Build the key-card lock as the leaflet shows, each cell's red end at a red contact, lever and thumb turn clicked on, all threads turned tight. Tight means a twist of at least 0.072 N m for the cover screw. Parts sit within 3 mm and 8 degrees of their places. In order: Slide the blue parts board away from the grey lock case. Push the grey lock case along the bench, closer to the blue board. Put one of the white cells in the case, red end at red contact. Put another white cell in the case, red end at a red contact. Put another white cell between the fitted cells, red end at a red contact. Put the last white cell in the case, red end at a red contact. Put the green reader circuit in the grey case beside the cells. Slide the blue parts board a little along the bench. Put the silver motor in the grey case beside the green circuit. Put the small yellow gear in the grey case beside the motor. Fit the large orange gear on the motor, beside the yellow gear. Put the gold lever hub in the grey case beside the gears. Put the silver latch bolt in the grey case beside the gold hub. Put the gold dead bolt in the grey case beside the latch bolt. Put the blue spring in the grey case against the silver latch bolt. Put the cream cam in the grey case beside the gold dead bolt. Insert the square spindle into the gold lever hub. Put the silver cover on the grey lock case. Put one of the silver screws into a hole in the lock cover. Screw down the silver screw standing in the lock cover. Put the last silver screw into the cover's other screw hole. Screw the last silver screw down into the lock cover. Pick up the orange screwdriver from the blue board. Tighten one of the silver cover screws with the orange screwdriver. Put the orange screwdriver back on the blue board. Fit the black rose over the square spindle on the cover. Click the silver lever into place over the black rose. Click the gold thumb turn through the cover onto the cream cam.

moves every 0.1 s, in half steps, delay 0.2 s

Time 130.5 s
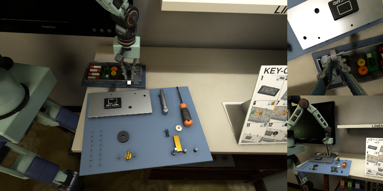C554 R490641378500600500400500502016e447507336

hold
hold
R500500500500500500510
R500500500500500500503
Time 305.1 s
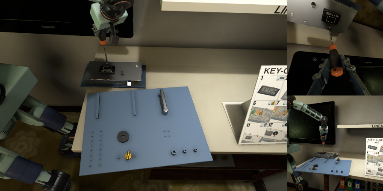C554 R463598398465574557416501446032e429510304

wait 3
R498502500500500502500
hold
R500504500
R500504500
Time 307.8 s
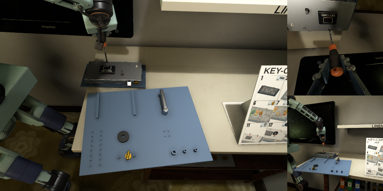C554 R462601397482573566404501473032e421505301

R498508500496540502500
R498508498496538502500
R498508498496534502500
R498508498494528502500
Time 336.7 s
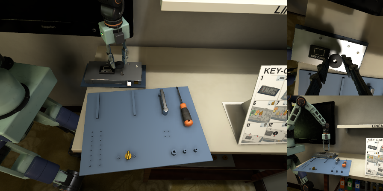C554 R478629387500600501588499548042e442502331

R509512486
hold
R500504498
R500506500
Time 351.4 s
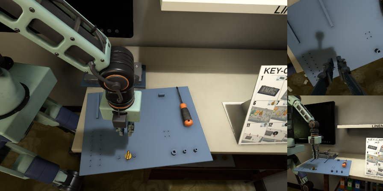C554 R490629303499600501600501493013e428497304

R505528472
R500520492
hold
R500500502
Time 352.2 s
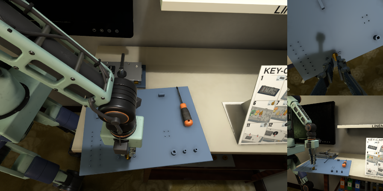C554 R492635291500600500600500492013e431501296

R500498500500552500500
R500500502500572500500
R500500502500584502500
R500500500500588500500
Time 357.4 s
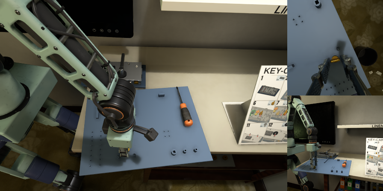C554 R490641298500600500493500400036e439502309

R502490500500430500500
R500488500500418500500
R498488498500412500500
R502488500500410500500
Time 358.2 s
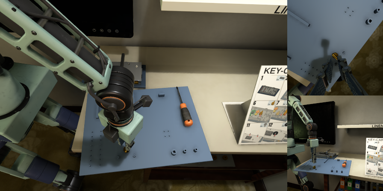C554 R490633298500600500586500450017e431499303

R500508500500458500500
R500520500500480500500
R500518500
hold
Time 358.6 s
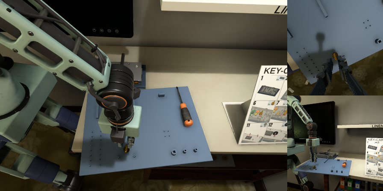C554 R490634298500600500599500489018e430499300

hold
hold
R500514500
R500528500
R502540500
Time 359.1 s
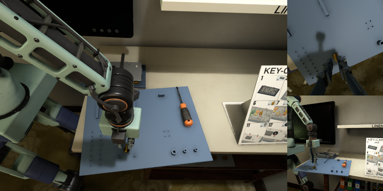C554 R490635298500600500600501490018e431500299

R500542500500498500500
R500530500
R500516500
hold
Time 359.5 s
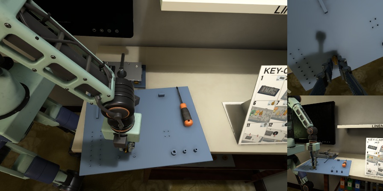C554 R490643297499600500600501491018e436504297

R500502500
hold
R500500500500500500483
hold
hold
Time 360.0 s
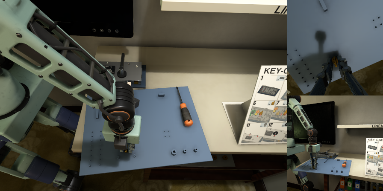C554 R490645297500600500600501491018e438505297

hold
hold
hold
hold
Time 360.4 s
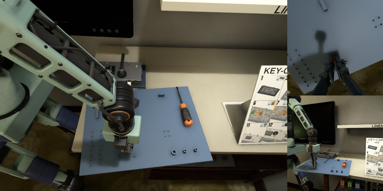C554 R490645297499600500600501491007e438505297

hold
R500486502500502500500
R502474508500504500500
R503476528500512500500
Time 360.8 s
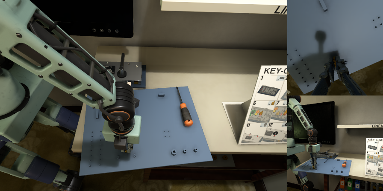C554 R490645297499600500600501491007e438505297

R506486554500524500500
R507490584500536500500
R510488606500546500500
R511484617500550500500
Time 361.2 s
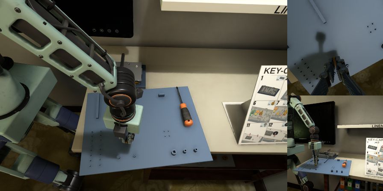C554 R491640306500600500597500477007e436502301

R511484619502552500500
R511484617502552500500
R511484617502552500500
R513484619502552500500
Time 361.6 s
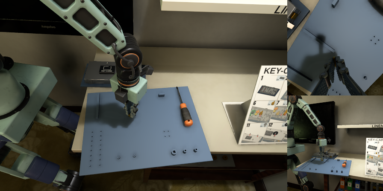C554 R494637332500600500582500442007e438500316

R511486619502552500500
R511484619502552500500
R511484619502552500500
R511486617502552500500
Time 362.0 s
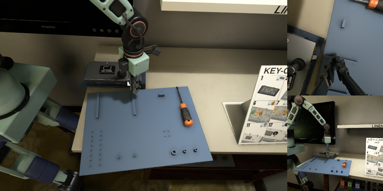C554 R496634358500600500553500415007e440501330

R511486617502550500500
R512486609502546500500
R511490588502540498500
R506502560502528498500
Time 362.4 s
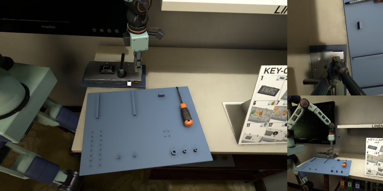C554 R499630384500600500517500402007e442505344

R503512530502514500500
R502510510502506500500
hold
hold
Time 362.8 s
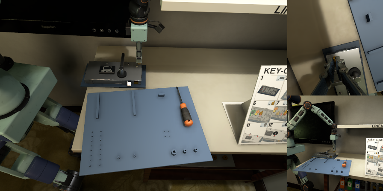C554 R500631395500600501499501400007e444508352

R500500500
R498502500
R492508500498500500500
R488514500
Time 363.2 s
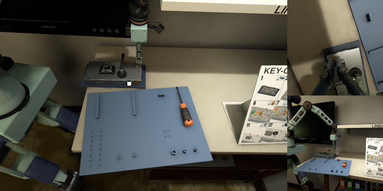C554 R500631395501600501499501400007e444509352

R488516500
R490512500e504502496
R494506500
R498504498
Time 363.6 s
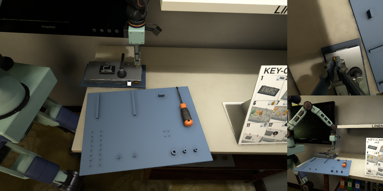C554 R498634395501600500499500400007e444509353

R500508500
R500512500
R500510500
R500508500
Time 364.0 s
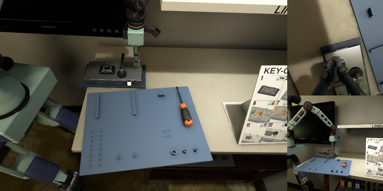C554 R497636395500600500499500400007e445509352

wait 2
R500506500
R500512500
R500520500
R500530500
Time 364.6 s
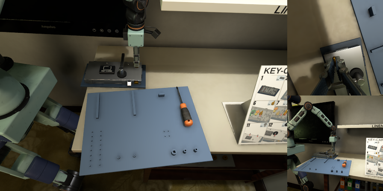C554 R498637395501600500499500400007e446510353

R500538500
R500540500
R500536498
R500528498
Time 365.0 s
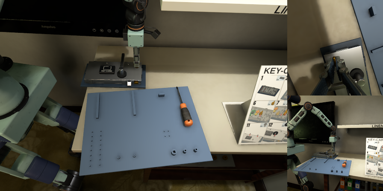C554 R498637395501600500499500400007e446510353

R498516498
R498506500
R498504500
hold
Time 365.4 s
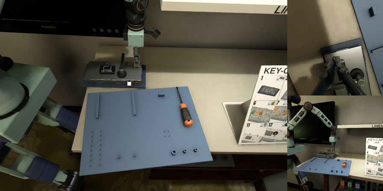C554 R498637395501600500499500400007e446510353

hold
R500504498500500500510
R500504498500500500507
hold
hold
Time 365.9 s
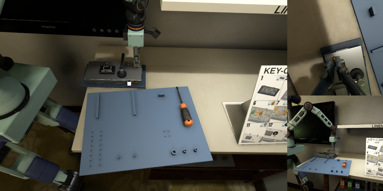C554 R498637395501600500499500400008e445510353

hold
hold
R500484500
R498464500500500500540
R488446494500500500540
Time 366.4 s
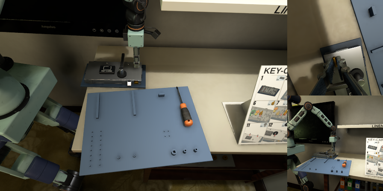C554 R498637395501600500499500400013e445510353

R475438483498500500540
R451438466500500500540
R432440453500500502539
R426438449
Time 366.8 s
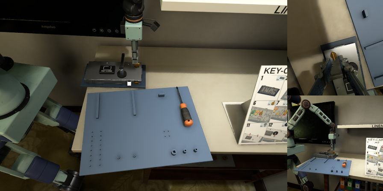C554 R495627393501600500499500400032e439504349

R430442451
R443458462
R465474477
R484488491
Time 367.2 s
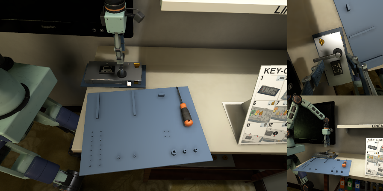C554 R480613383501600500499500400070e421493339

hold
hold
hold
hold
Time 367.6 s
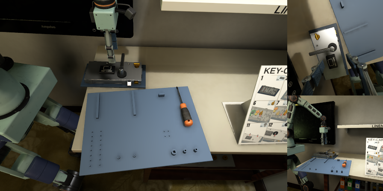C554 R475609380501600500499500400070e415491336

hold
hold
hold
hold
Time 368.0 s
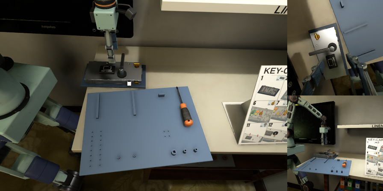C554 R475610380500600500499500400070e415491336

hold
hold
hold
hold
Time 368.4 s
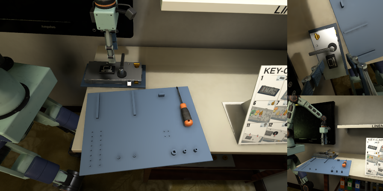C554 R475610380500600500499500400070e415491336

done
